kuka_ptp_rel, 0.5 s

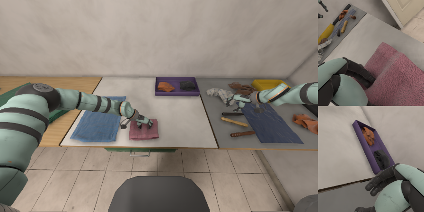R joints 109 81 -145 92 -2 19 95, 498 -415 977, 3 1 -100, 86 51 3, 32, tips 13 17 104, 17 61 105, 3 62 105. L joints 83 43 -113 87 -44 22 105, 449 87 842, -1 0 -100, -8 100 0, 45, tips 13 -9 105, 17 -66 105, 3 -67 104. Torso joints 310. Base. Head 0 45. Camera 105 -1 1437, 66 0 -75, 0 -100 0

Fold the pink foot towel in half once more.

R: PTP_REL {A1 0.05, A2 0.01, A3 -0.04, A4 0.05, A5 -0.01, A6 -0.04, A7 0.02}
R: GRIP(31.9)
L: PTP_REL {A1 0.35, A2 -3.22, A3 0.71, A4 -2.42, A5 -0.25, A6 2.09, A7 -1.26}
L: GRIP(40.2)
L: SET_index({index_x -0.2, index_y 1.2, index_z -0.1})
L: SET_middle({middle_x 0.0, middle_y 2.1, middle_z 0.4})
